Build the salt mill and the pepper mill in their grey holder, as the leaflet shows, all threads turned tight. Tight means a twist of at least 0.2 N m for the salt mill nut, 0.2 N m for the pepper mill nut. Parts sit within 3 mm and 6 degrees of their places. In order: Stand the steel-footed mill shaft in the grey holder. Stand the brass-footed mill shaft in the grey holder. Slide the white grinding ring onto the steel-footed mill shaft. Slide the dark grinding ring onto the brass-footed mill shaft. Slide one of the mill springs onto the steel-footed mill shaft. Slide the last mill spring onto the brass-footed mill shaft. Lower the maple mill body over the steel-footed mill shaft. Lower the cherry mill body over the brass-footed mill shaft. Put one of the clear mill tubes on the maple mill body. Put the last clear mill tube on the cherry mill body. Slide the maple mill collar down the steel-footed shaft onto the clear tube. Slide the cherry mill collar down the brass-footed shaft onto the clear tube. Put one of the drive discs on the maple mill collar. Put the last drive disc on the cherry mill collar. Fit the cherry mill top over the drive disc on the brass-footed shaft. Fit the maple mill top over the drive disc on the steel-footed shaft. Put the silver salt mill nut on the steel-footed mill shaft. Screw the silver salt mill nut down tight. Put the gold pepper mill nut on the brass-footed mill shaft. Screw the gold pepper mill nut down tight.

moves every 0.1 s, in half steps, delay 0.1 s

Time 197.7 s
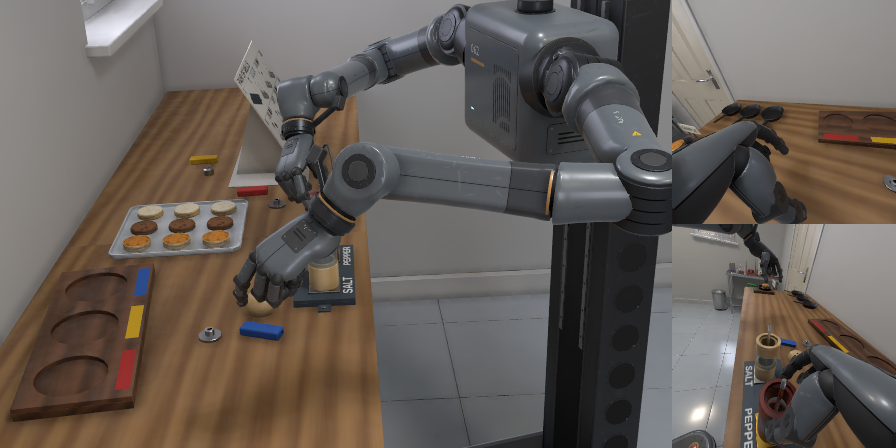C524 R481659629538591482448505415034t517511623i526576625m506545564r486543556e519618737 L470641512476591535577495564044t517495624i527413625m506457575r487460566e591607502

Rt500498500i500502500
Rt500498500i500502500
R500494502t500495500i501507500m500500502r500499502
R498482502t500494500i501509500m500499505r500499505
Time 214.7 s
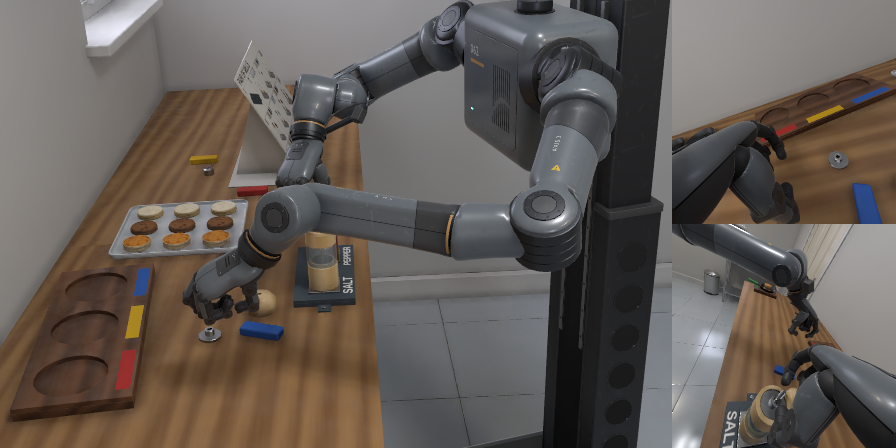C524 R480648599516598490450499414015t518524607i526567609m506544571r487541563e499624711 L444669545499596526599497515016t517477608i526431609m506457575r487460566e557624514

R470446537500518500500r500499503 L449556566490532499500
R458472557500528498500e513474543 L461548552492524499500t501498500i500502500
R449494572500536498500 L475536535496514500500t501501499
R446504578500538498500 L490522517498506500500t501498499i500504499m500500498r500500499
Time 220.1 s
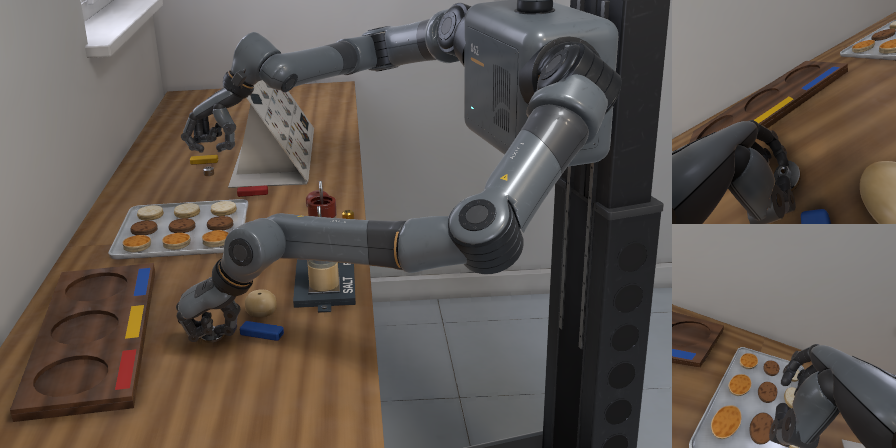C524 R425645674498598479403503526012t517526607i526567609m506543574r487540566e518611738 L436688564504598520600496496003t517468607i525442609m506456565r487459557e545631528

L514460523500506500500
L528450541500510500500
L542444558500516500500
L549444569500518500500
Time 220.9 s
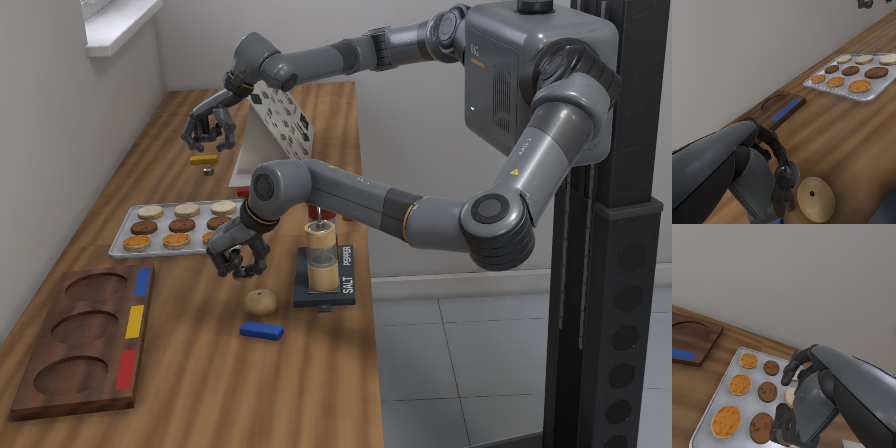C524 R425645674498598479403503526012t517526607i526567609m506543574r487540566e518612738 L452667587508598519597497476003t517468607i525442609m506455563r487458557e547626522

L552442575500520500500
L552444575500520498500
L552444577500520498500
L550444577500520498500
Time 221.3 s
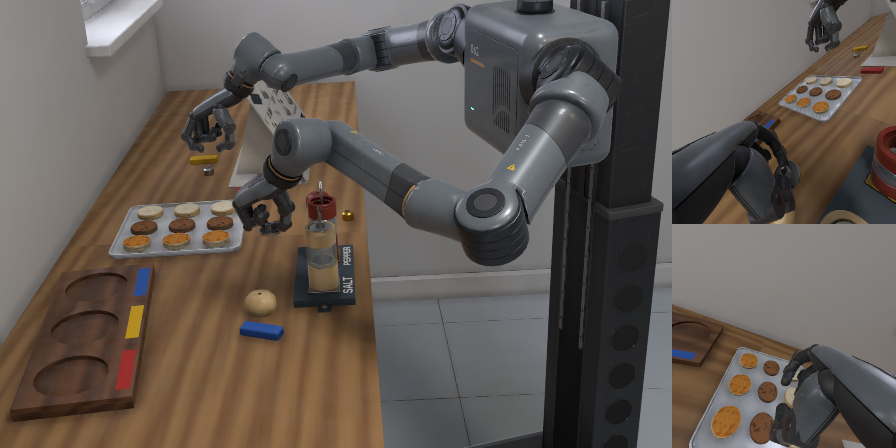C524 R425645674498598479403503526012t517526607i526567609m506543574r487540566e518612738 L463654603511598517593497462003t517468607i525442609m506455563r487458557e544624523

L550444577500518500500e469480515
L550446573502518500500
L543460562502516498500
L531478545500512498500
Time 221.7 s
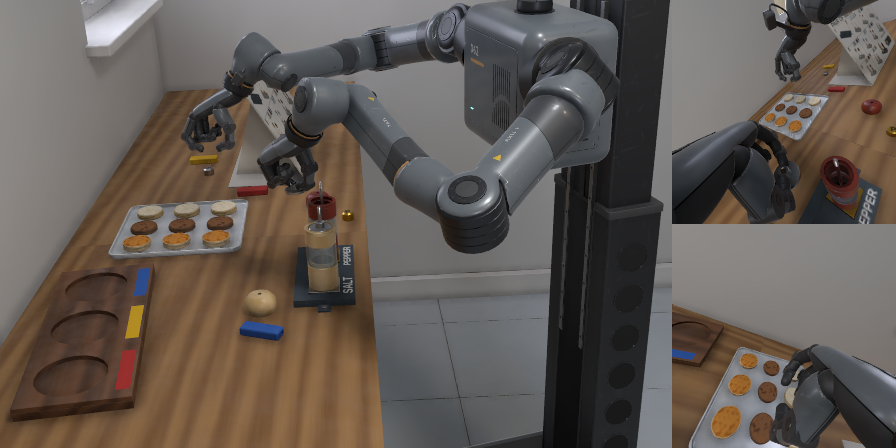C524 R425645674498598479403503526012t517526607i526567609m506543574r487540566e518611738 L474643619513598516586497450003t517468607i525442609m506455563r487458557e537621527

L517498524500506500500
L507508509
L502508502
hold
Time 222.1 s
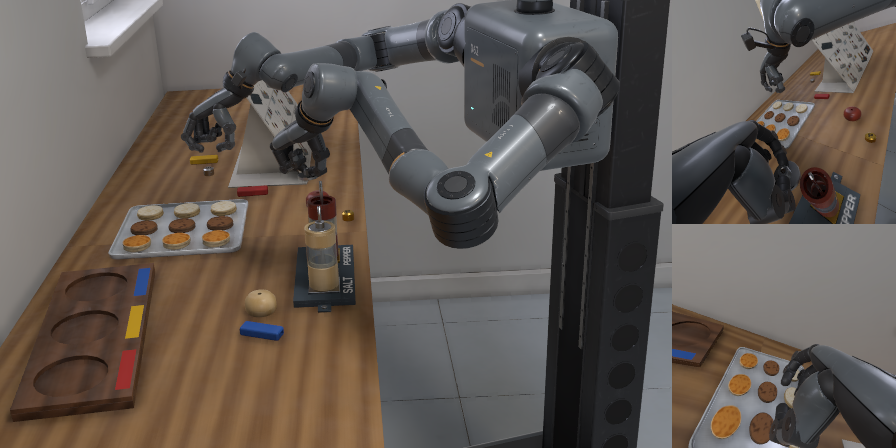C524 R425645674498598479403503526012t517526607i526567609m506543574r487540566e518611738 L477642624514598515584497447003t517468607i525442609m506455563r487458557e536621529

L500502498
hold
L500500500
hold
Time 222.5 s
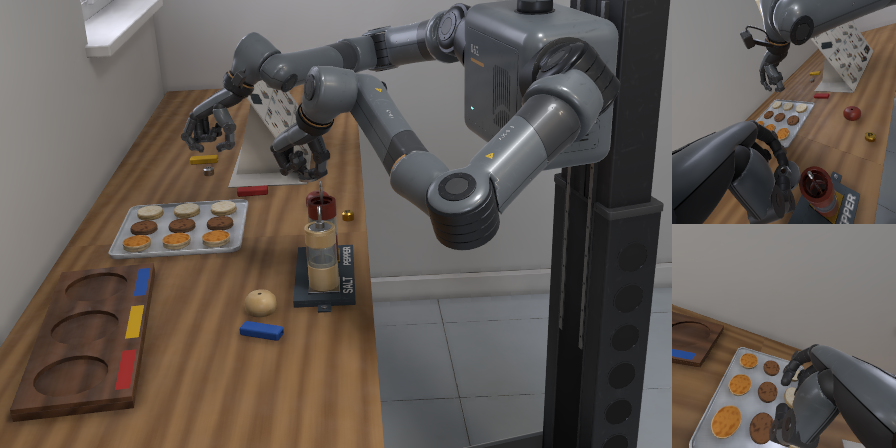C524 R425645674498598479403503526012t517526607i526567609m506543574r487540566e518611738 L477643624514598516584497447003t517468607i525442609m506455563r487458557e537621529

hold
L504502504
L509504511500502502500
L516506516500502504500
L518508518501500506500
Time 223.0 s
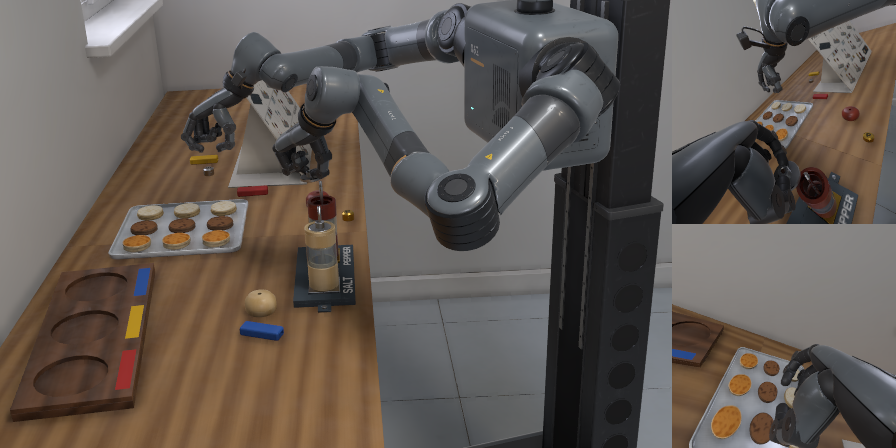C524 R425645674498598479403503526012t517526607i526567609m506543574r487540566e518611738 L479643626512598516584498446003t517468607i525442609m506455563r487458557e537622529

L518510518503500506500
L516510514502500504500
L509510509
L502510504500500502500
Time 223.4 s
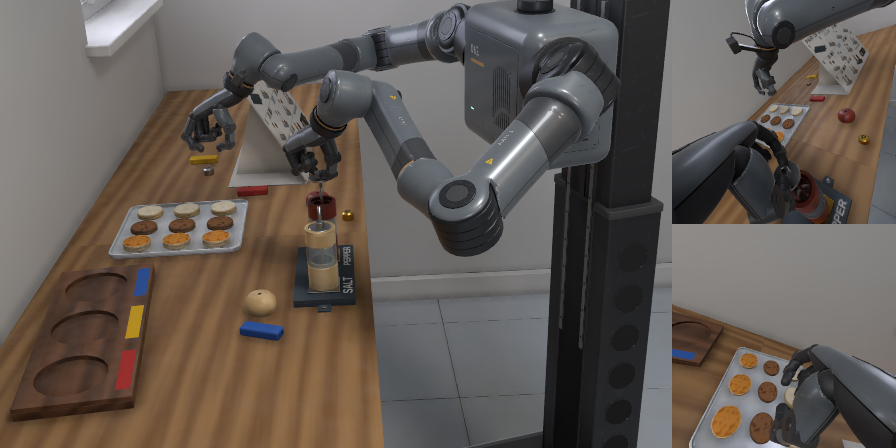C524 R425645674498598479403503526012t517526607i526567609m506543574r487540566e518611738 L482645629509598517584501446003t517468607i525442609m506455563r487458557e538625530

L500510502
L500510500
hold
L500504498
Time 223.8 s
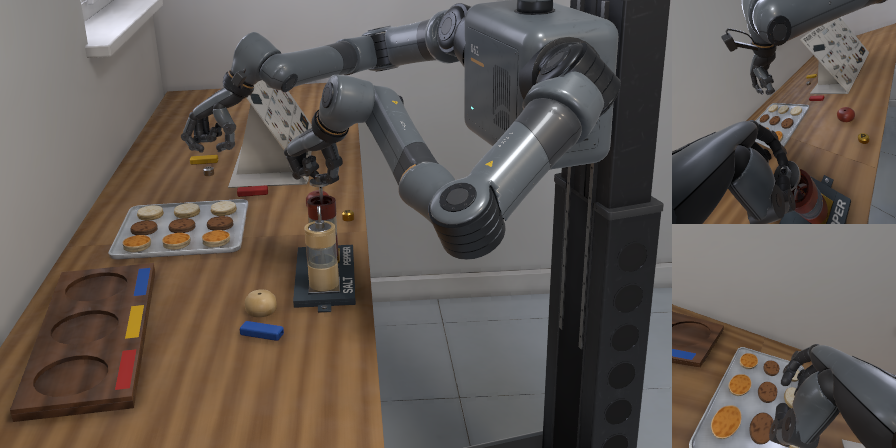C524 R425645674498598479403503526012t517526607i526567609m506543574r487540566e518611738 L482647629509598517584502446003t517468607i525442609m506455563r487458557e538626530

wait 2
L500500500
hold
L500502500
L500508500
L500518500
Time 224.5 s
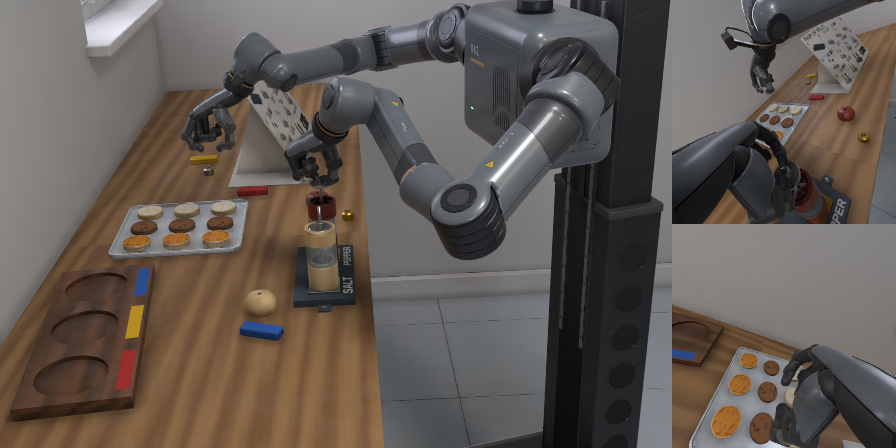C524 R425645674498598479403503526012t517526607i526567609m506543574r487540566e518611738 L482648629509598517584502446003t517468607i525442609m506455563r487458557e539626530

L500526500
L500532498
L500528498
L500520498
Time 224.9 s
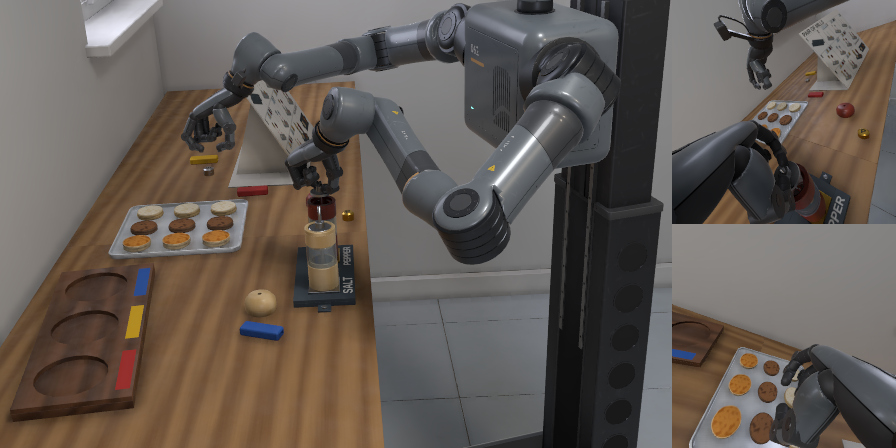C524 R425645674498598479403503526012t517526607i526567609m506543574r487540566e518611738 L482654629509598517584501446003t517468607i525442609m506455563r487458557e541629530

L500514500
L500512500
L500508500
L500506500
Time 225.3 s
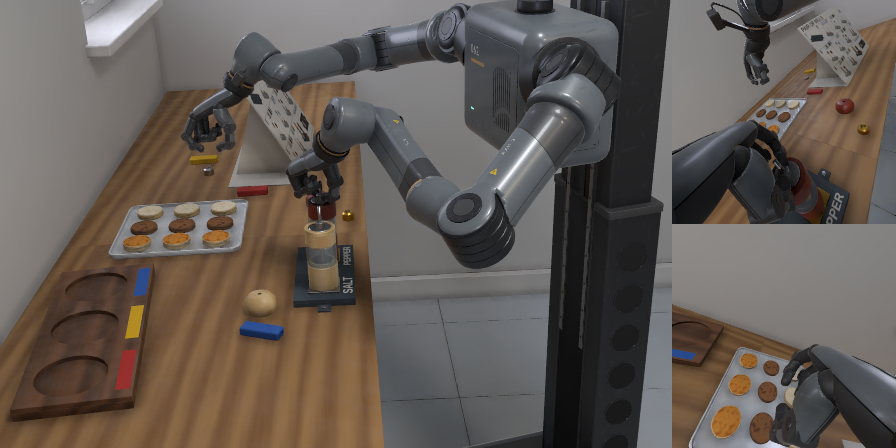C524 R425645674498598479403503526012t517526607i526567609m506543574r487540566e518611738 L482657629509598517584502446003t517468607i525442609m506455563r487458557e541630530

hold
hold
Rt500499501i500501502
Rt499494508i500509510
Rt499480515i502523516
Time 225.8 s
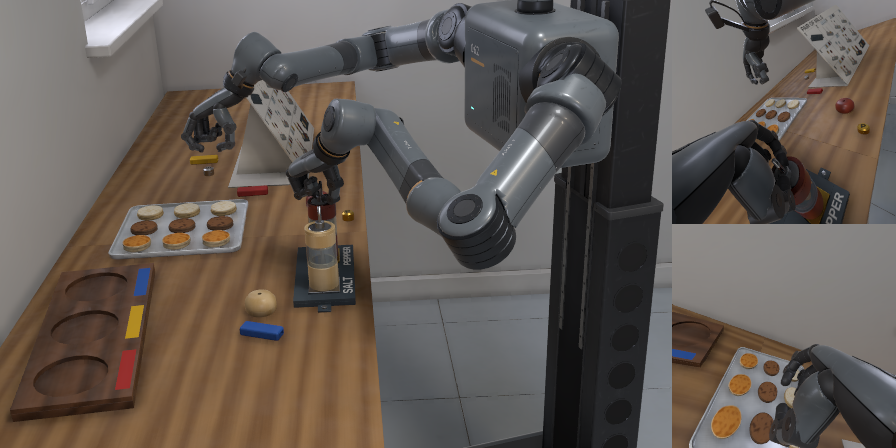C524 R425645674498598479403503526013t517526608i526568610m506543574r487540566e518611738 L482657629509598517584502446003t517468607i525442609m506455563r487458557e542630530

Rt500470514i503531513
Rt500469506i502525504
Rt500479500i501513499
Rt500490498i500505498
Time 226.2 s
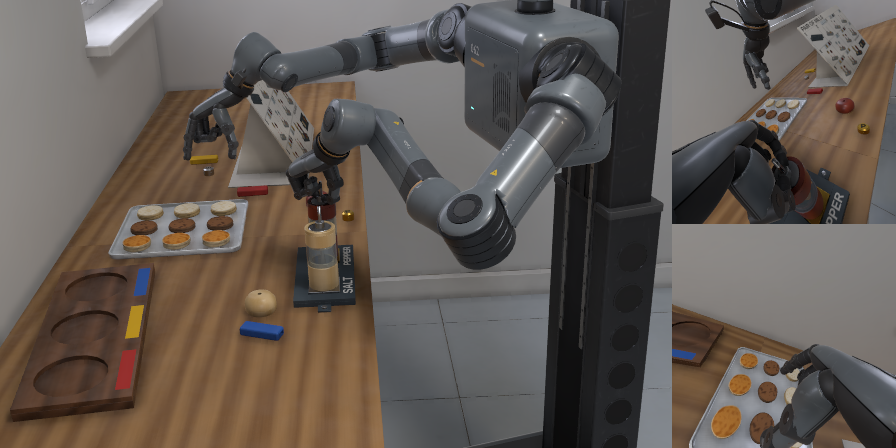C524 R425645674498598479403503526062t517493623i528600625m506543574r487540566e518611738 L482657629509598517584502446003t517468607i525442609m506455563r487458557e542630530

hold
hold
R515506508t501507502i500496500 Lt501496499i500504498
R530514519500498500500t500512502i499491500 L500504498t500500501i500501500
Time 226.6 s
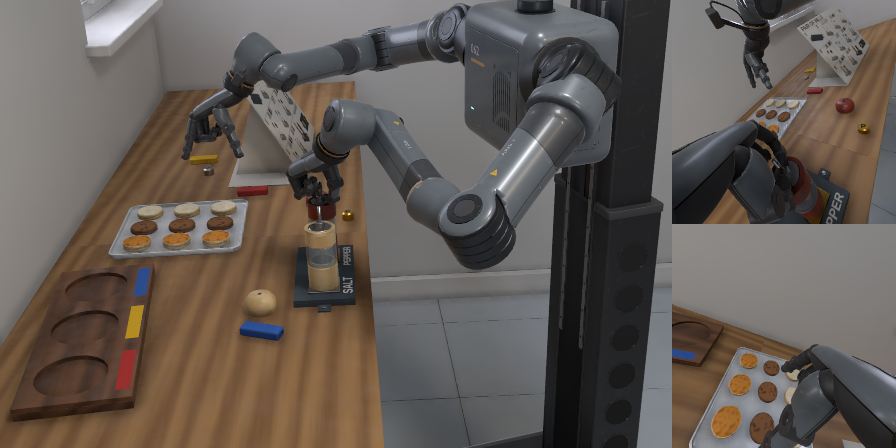C524 R426646674498598479403503526066t517488622i528599626m506543574r487540566e519611739 L482657629509598517584502446003t517468607i525442609m506455563r487458557e542630530

R550524535t500516501i499491499 Lt500501500i500499500
R559532546500498500500t500511500 L500502500t500502500i500498500
R546536552500496500500t500503500i500500499e564466538 Lt500503500i500498500
R526536554500496500500t500502500i500499500e551468527 Lt500504501i500497500
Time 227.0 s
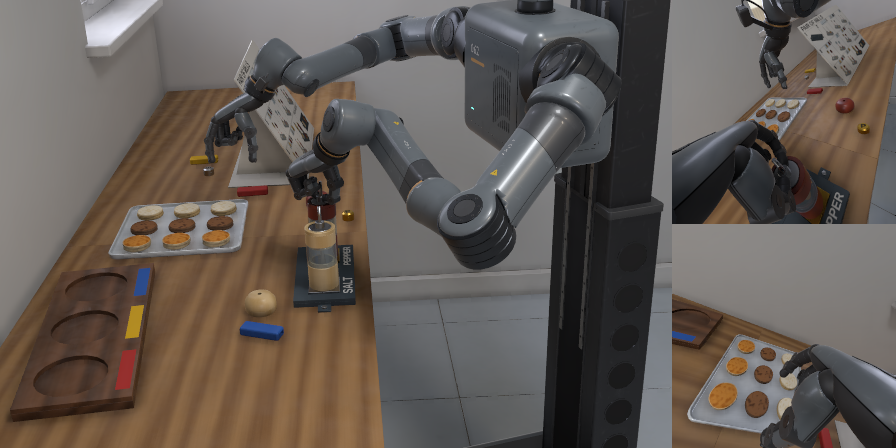C524 R437652683498598479403503524047t517503624i528590625m506543574r487540566e532606747 L482657629509598517584502446006t517470607i525440609m506455563r487458557e541630530

R517534550500496500500t500501500i500498500 L498492498t500506501i501494500m500501504r500501504
R523530546 L498476496t500506501m500500506r500501505
R550524539502498500500 L495448494t500503501m500499507r500501505
R580518532502496502500 L495428488500498500500t500499500m500500506r500501505
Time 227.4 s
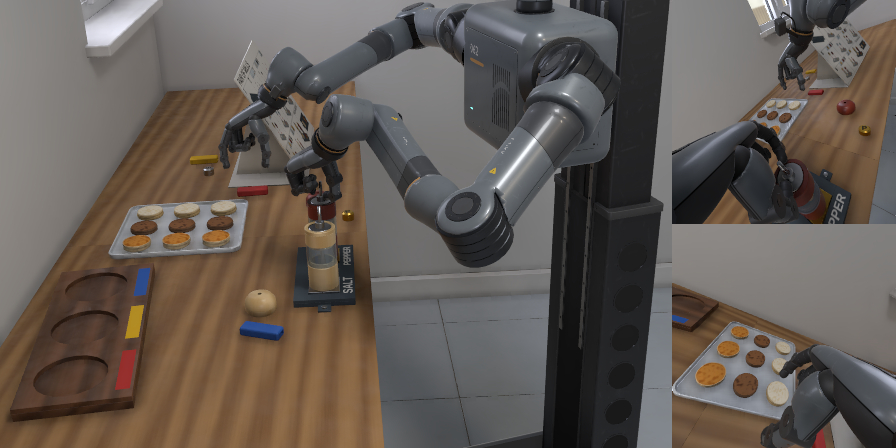C524 R446659694498598479402503521045t517504624i527588625m506543574r487540566e542601752 L481650628509598517584502446015t517476608i526434609m506455570r487459562e540628529

R595516528 L495430468500490500500m500501505r500501505
R598520530500498500500 L494446446500482500500t500498500m500501504
R592526537 L494472420500474498500t500499500
R585532541502498498500 L490494401500468498500
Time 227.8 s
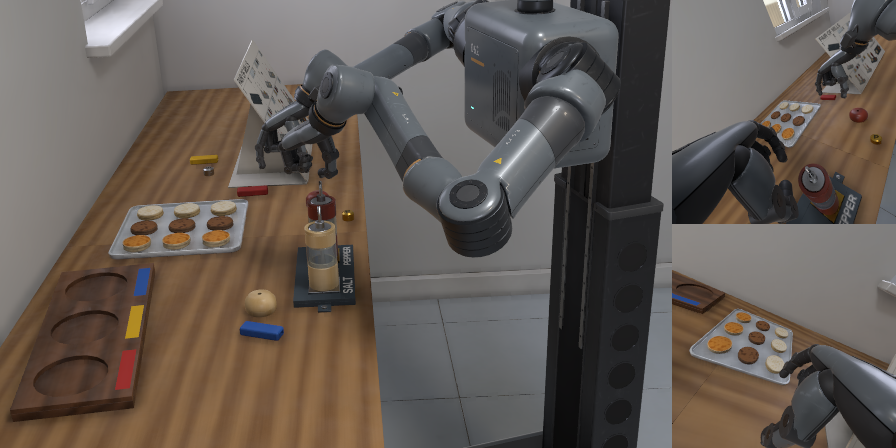C524 R464663700497598479402502519045t517504624i527588625m506543574r487540566e566605754 L480640617507598518590501457012t517474608i526434609m506456575r487460566e543623524

R577536542502496500500 L489504393502464498500
R569538541e592512478 L491504390502464498500e565488451
R549536531500498498500e568522477 L491506392500464498500e564484455
R528528519e539520484 L489506393498462500500
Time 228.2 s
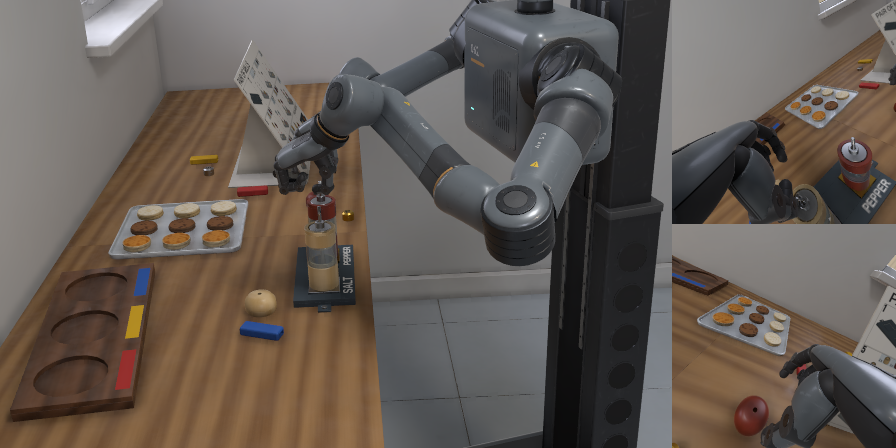C524 R478670708498598479401501517045t517504624i527588625m506543574r487540566e586608749 L478641594503598520598500483012t517474608i526434609m506456575r487460566e557621513

R511518507 L489506393500462498500
R502510502 L489506393500464498500
L489504391500464498500
L491504392500464498500
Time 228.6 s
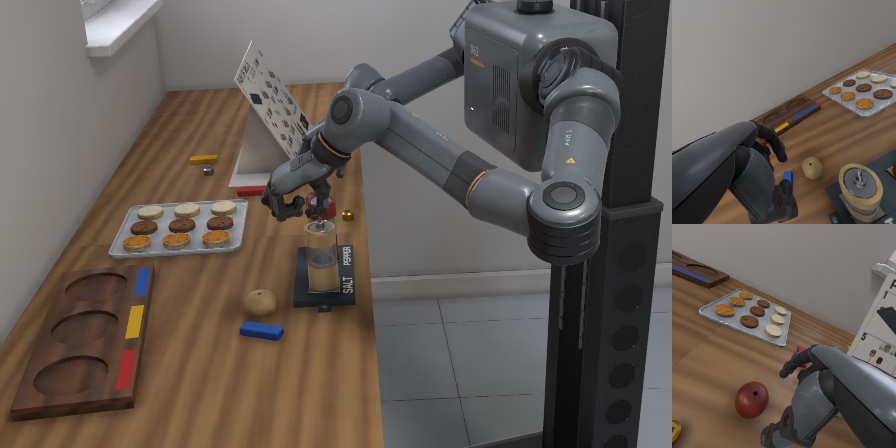C524 R479673709498598479401502517045t517504624i527588625m506543574r487540566e588610748 L475642570499598521599499510012t517474608i526434609m506456575r487460566e569618507

L491504392500464498500
L491504392500464500500
L489506393500462500500
L489506393500462498500e525482491
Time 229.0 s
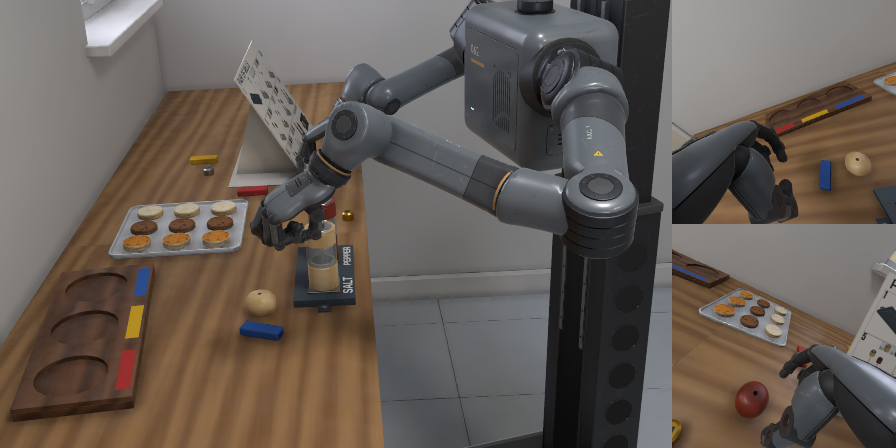C524 R479673709498598479401502517045t517504624i527588625m506543574r487540566e588610748 L473644547494598521593498537012t517474608i526434609m506456575r487460566e578615505

L491504394500464498500
L491504394500464498500
L491504396498464498500
L490504405498466500500
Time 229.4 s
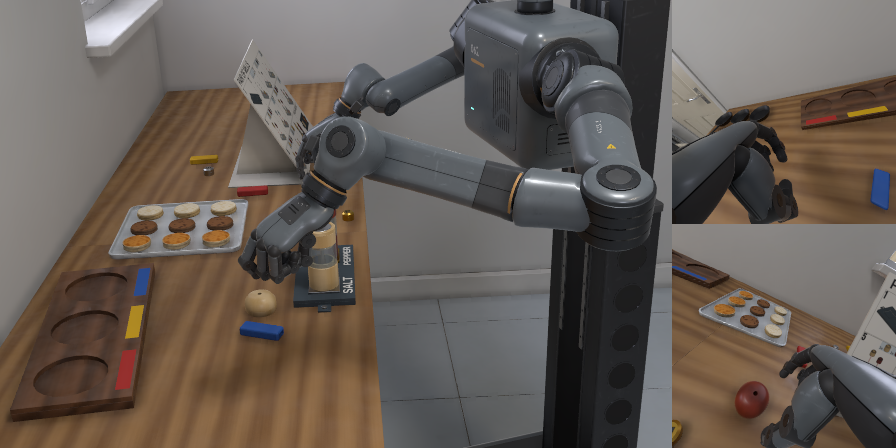C524 R479673709498598479401502517045t517504624i527588625m506543574r487540566e587610748 L470644524490598519579497561012t517474608i526434609m506456575r487460566e581612504

L493504428500476500500
L495502456500484500500
L498500480
hold
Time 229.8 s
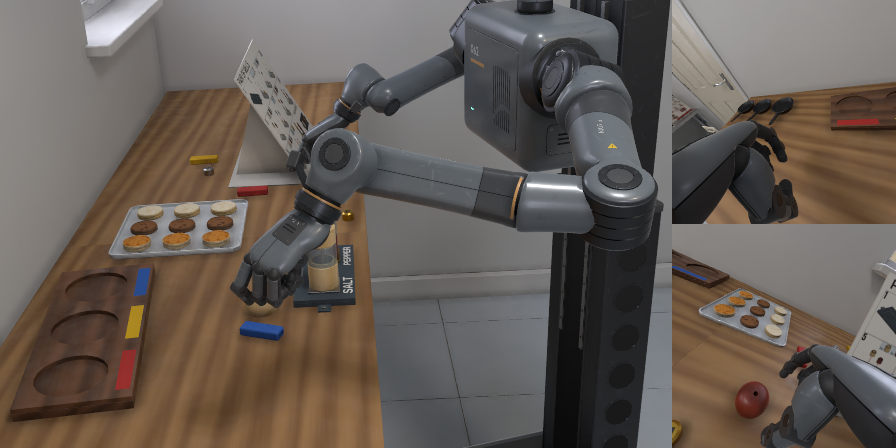C524 R479673709498598479401502517045t517504624i527588625m506543574r487540566e587610748 L469645513487598517570497571012t517474608i526434609m506456575r487460566e581612504

L500500500
hold
R500502498
R497506490
R494512481
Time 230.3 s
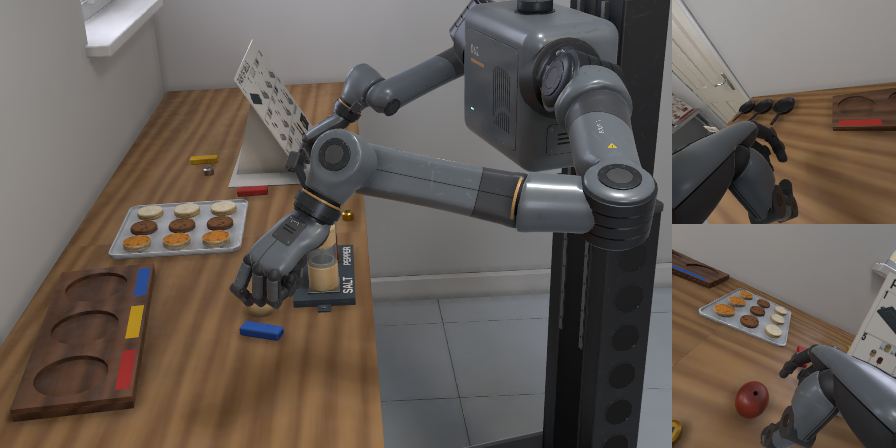C524 R479673708499598479401502517045t517504624i527588625m506543574r487540566e587610748 L469645513487598517570497571012t517474608i526434609m506456575r487460566e581612504

R491520473
R491526469
R493528475
R496530484
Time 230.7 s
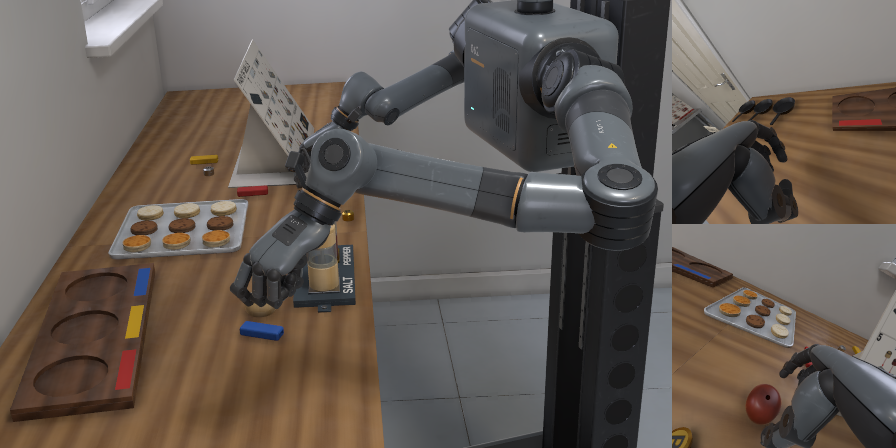C524 R477678703499598479401502517045t517504624i527588625m506543574r487540566e583616748 L469645513487598517571497571012t517474608i526434609m506456575r487460566e581612504

R499530494
R500528498
R500522498
R500516500
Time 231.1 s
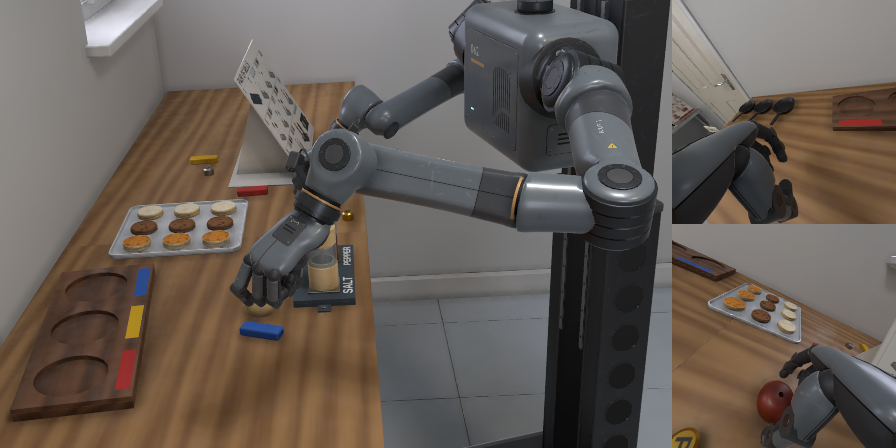C524 R477684701498598479401502517045t517504624i527588625m506543574r487540566e582620747 L469645513487598517571497571012t517474608i526434609m506456575r487460566e581612504

hold
hold
R502500500
hold
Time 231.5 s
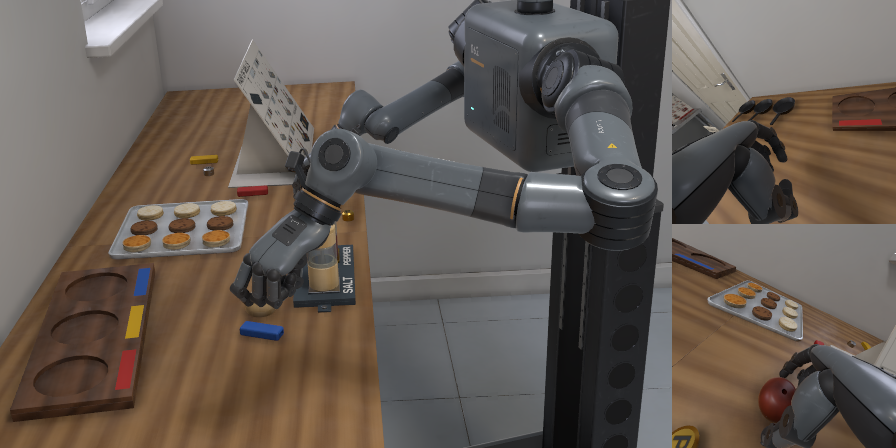C524 R477685701498598479401502517045t517504624i527588625m506543574r487540566e582620746 L469645513487598517571497571012t517474608i526434609m506456575r487460566e581612504

Rt500502500i500497500
Rt500504500i500494500
hold
Rt500503500i500495500
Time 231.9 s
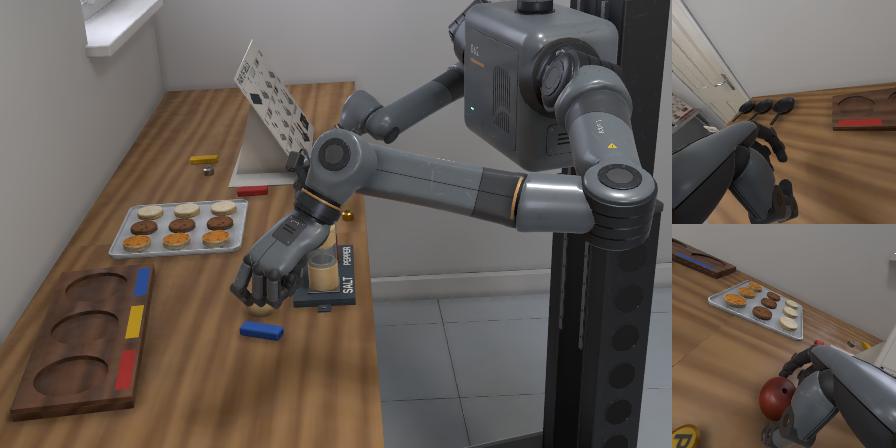C524 R477685701498598479401502517040t517507624i527583625m506543574r487540566e582620746 L469645513487598517571497571012t517474608i526434609m506456575r487460566e581612504

Rt500503500i500495500
Ri500495500
Rt500503500i500495500
Rt500503500i500495500
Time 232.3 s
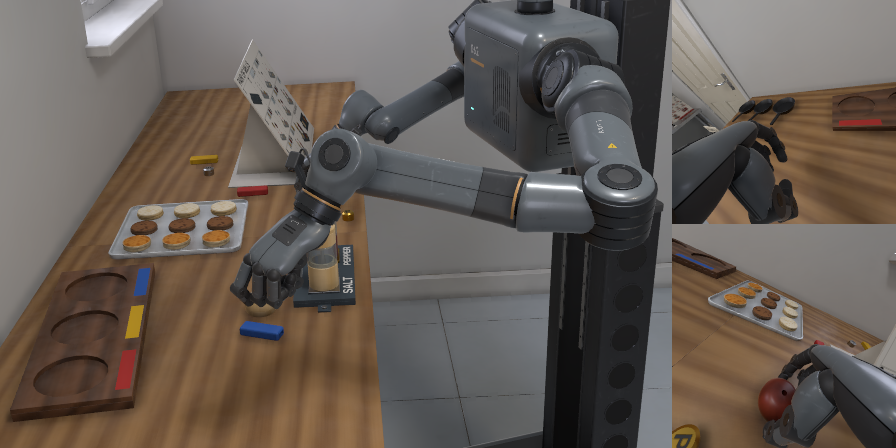C524 R477685701498598479401502517034t517510624i526578625m506543574r487540566e582620746 L469645513487598517571497571012t517474608i526434609m506456575r487460566e581612504

Rt500499500i500499500
Rt500504500i500496500
Rt500510500i499491499m500500497r500500497
Rt501514499i499488498
Rm500500497r500500497
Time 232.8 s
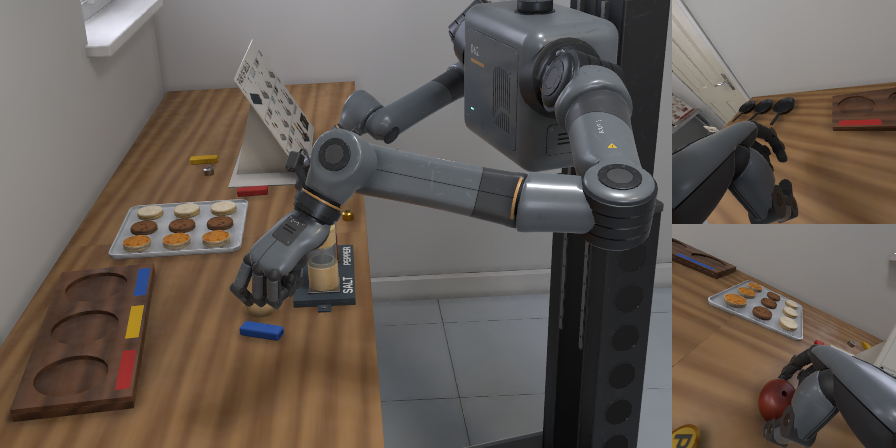C524 R477685701498598479401502517032t516511624i526576625m506543572r487541564e582620746 L469645513487598517571497571012t517474608i526434609m506456575r487460566e581612504

Rt502514498i499486497m500500497r500500497
Rm500500497r500500497
Rt502514499m500500497r500500497
Rm500500497r500500497
hold
